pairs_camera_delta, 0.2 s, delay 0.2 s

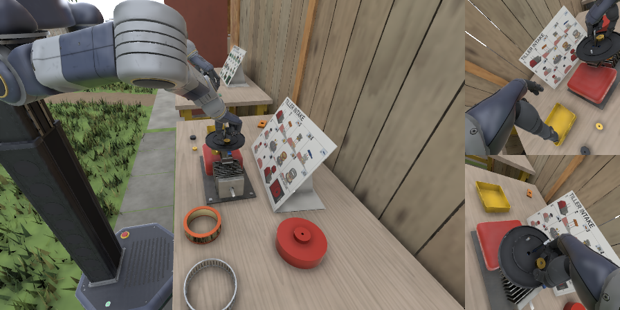R -23 -57 775, -2 83 55, 66 -40 63, 14, tips 16 27 124, 15 68 126, 6 44 69, -10 40 61, -21 40 55. L -129 -323 981, -1 83 56, -97 -13 18, 94, tips 15 7 124, 24 -102 125, 6 -101 125, -10 -40 66, -21 -39 59. Base. Camera 606, 1 -83 -56

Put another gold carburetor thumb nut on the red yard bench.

R: position x=+2 y=+0 z=+0 rotation rx=-0.4 ry=+39.2 rz=+25.9 grip=+2 thumb thumb_x=-1 thumb_y=-2 thumb_z=+1 index index_x=+0 index_y=+0 index_z=+0 middle middle_x=+0 middle_y=+0 middle_z=+4 ring ring_x=+0 ring_y=+0 ring_z=+3 little little_x=+0 little_y=+0 little_z=+3 | L: position x=+0 y=+0 z=+0 grip=-1 thumb thumb_x=+0 thumb_y=+0 thumb_z=+0 index index_x=+0 index_y=+0 index_z=+0 middle middle_x=+0 middle_y=+0 middle_z=+0 ring ring_x=+0 ring_y=+0 ring_z=+0 little little_x=+0 little_y=+0 little_z=+0 | base forward=+0 left=+0 turn_left=+0.0
